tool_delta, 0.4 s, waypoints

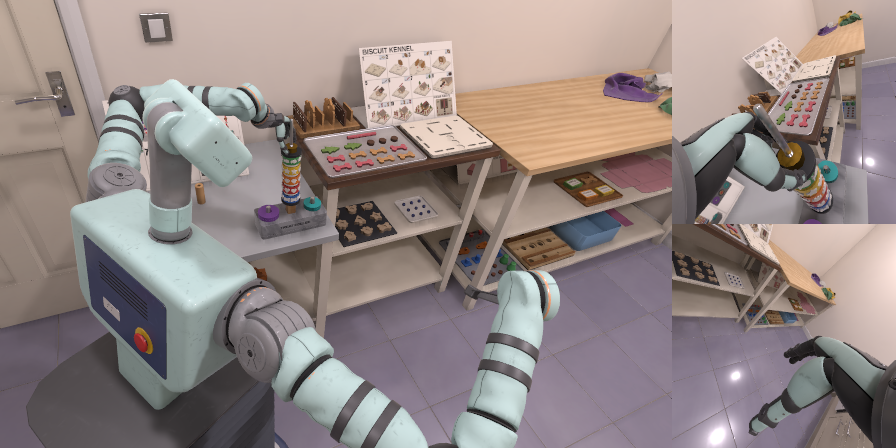R 380 675 517, 0 100 0, 63 0 78, 81, tips 13 -10 103, 18 89 104, 3 90 105. L -78 652 1072, 35 93 -9, -32 3 -95, 25, tips 13 -13 104, 12 -65 105, 5 -37 57. Base. Camera 942, 5 65 75, 100 -8 0

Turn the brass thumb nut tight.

R500500500500500500500t500500500i500500500 L502499499518499457501t500501500i500499500m500500505 B500500500
